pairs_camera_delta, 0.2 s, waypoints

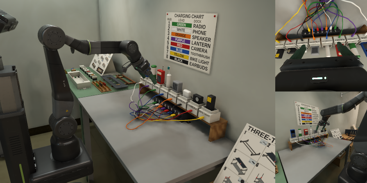R 64 -71 1232, 48 68 55, -48 -32 82, 110. Base. Camera 610, 1 -93 -36

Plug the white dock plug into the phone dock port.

position x=+2 y=+0 z=-7 rotation rx=-0.3 ry=+0.2 rz=+0.1 grip=+1
